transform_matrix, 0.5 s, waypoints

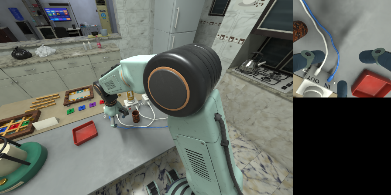R 435 192 173, 0 0 -100, -10 100 0, 59, tips 0 -38 140, 32 19 139, -33 19 139. Base. Camera 50 175 678, 66 -31 -68, -42 -91 0
matrix: -0.995 -0.098 -0.002 0.435 -0.098 0.995 -0.001 0.192 0.002 -0.001 -1.000 0.173; gripper: 0.059; thumb: 0.000 -0.038 0.140; index: 0.032 0.019 0.139; middle: -0.033 0.019 0.139
base: 0.000 0.000 0.000

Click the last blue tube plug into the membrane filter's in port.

done
